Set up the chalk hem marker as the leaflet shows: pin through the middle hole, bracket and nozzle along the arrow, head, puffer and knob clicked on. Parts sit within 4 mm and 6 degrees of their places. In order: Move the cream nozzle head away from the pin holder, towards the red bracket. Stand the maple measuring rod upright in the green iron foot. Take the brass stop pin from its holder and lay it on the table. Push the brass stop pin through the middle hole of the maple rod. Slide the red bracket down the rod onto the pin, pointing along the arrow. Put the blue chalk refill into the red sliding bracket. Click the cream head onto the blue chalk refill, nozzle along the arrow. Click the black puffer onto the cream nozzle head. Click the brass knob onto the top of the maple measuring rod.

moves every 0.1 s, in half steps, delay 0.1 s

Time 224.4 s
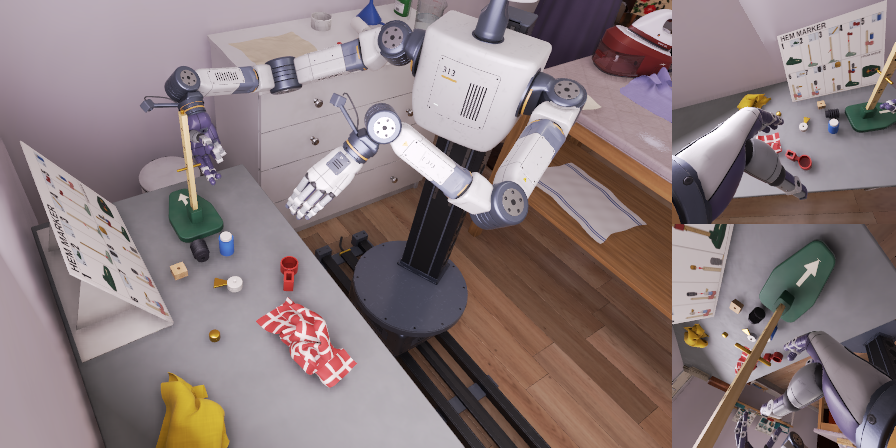C545 R445701496554500416501600501086t517494624i521603625m505588625r490540566l478539559e482690589 L506686458475594523567500574096t515512623i521394624m504394625r487393622l472396602e607680453

Rt499498500m500507500
hold
Rt500508502i501498500m500494501
R504502502502498502500t500517501i501491499m500488500 L509498495
R509504507503496506500t500515501i501492499m500488500 L520496486
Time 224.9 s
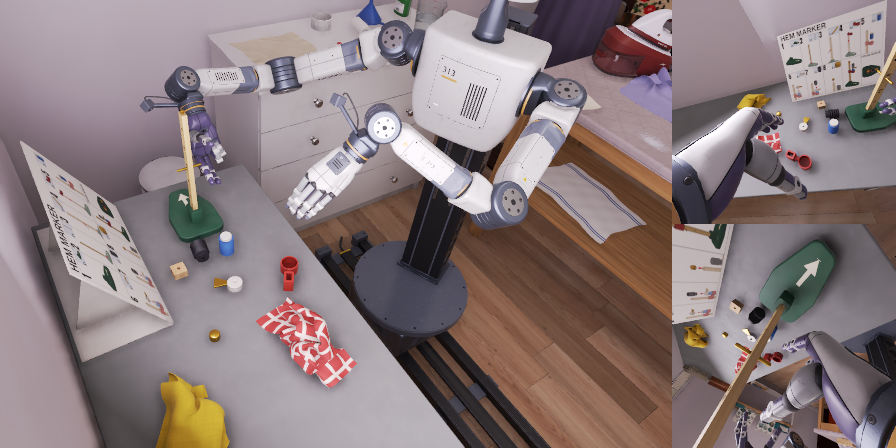C545 R445701496554500416501600501096t515489623i523600626m506605625r490540566l478539559e482690589 L506686458475594523567500574096t515512623i521394624m504394625r487393622l472396602e607680453

R517508512505492513500t500511500m500489500 L542494473
R526514517508488519500i500491499m500488500 L561490461
R536518518509482525500t500506500i500494500m500490500 L579486449
R542522519511480529500t500505500i500494500m500495500e501486540 L590484442
R545524512512480532500t500503500 L594484439
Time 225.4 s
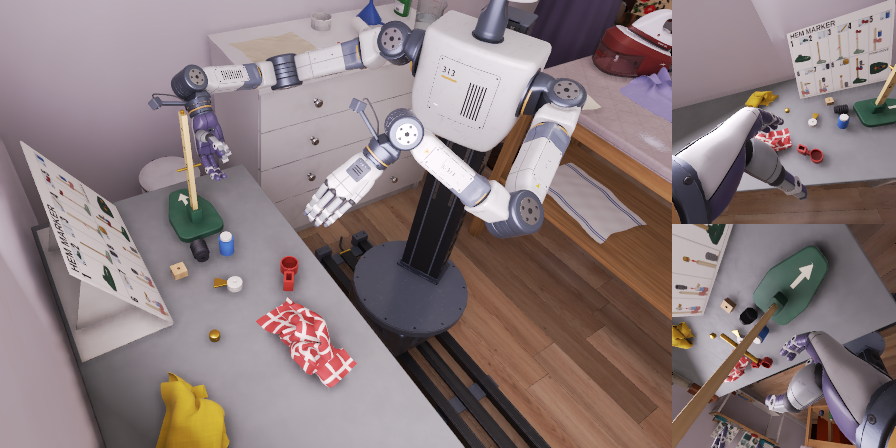C545 R451704500560512421488599506064t515507625i524586625m506585625r490540566l478539559e483690595 L517684451475594523567500574096t515512623i521394624m504394625r487393622l472396602e617682447

R546524506512480532500t500507499i500496500m500497499r500500498l500500498 L594484439
R547524496510478531500t500501500i500499500m500499500r499500500l501500500 L594484437e586498474
R546522487510478531500t500505500i500496500m500496500r500500499l501500499 L594484437e587496478
R545522481512480532500t500498500i500500501m500501500r500500501l500500501 L594484439e585496484
R543520475512480532500t500498500i500500501m500501500l500500501 L592486441
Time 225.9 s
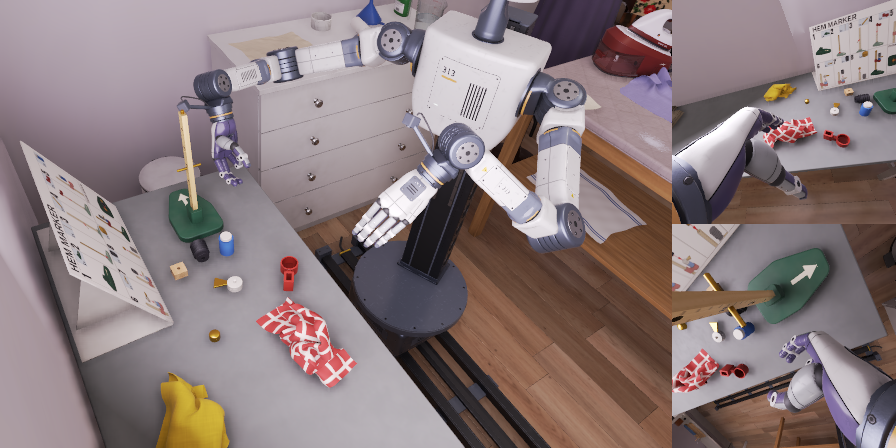C545 R462710501567535434461592510055t515513624i524583625m506583625r490540565l479539558e483687600 L540680436475594523567500574096t515512623i521394624m504394625r487393622l472396602e639683440

R542520469512480532500i500501500 L585486444
R541520463510480531500 L575488451
R539518458510480531500 L553490464
R538516456513480530500 L531494480
R536516454512480532500 L513498490
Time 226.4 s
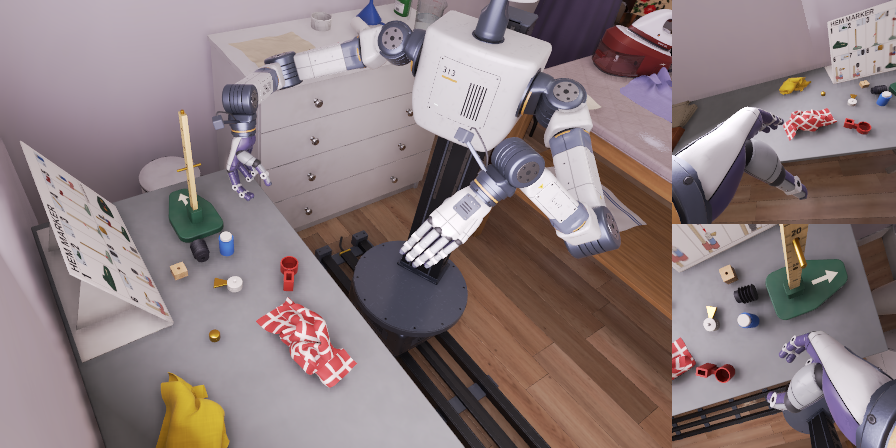C545 R473717494563560451435576509057t515511624i524583625m506583625r490540566l479539559e482689592 L562676422475594523567500574096t515512623i521394624m504394625r487393622l472396602e656682439

R536516454512478532500
R534516452510478531500
R532514450510480531500
R532514450510480531500
R532512450512480532500
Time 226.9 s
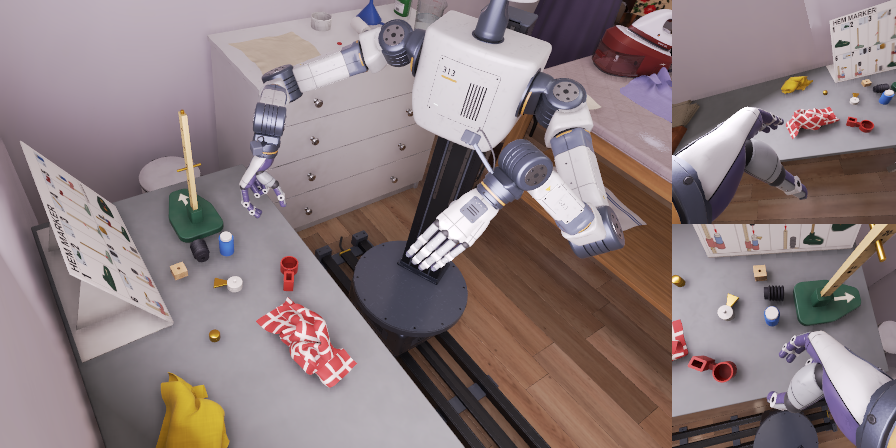C545 R482722482549582471414551501057t515511624i524583625m506583625r490540566l479539559e483692576 L564676420475594523567500574096t515512623i521394624m504394625r487393622l472396602e658682439

R531512447512480532500
R530512449510480531500 L502500500
R531514447510480531500
R529514447510480531500
R529512445512480532500
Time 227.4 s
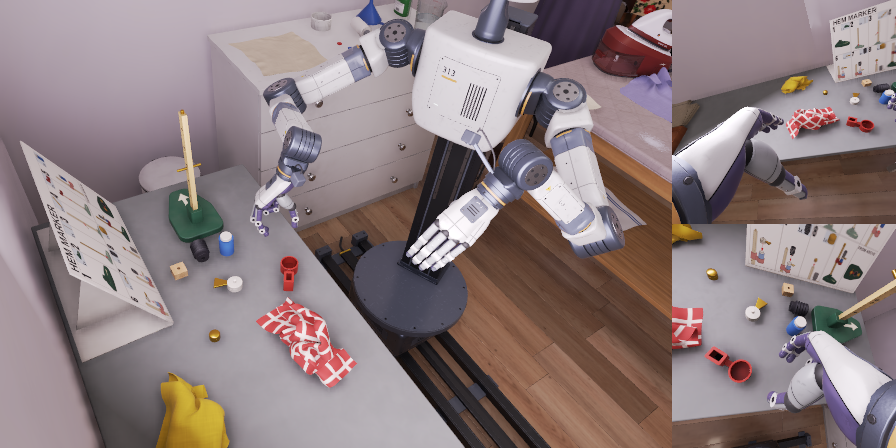C545 R489725470530594486405528489057t515511624i524583625m506583625r490540566l479539559e486692559 L564676420475594523567500574096t515512623i521394624m504394625r487393622l472396602e658682439

R526514449511480529500
R524516455509482527500
R518518464507486523500
R513516477504492515500
R508512487501496506500
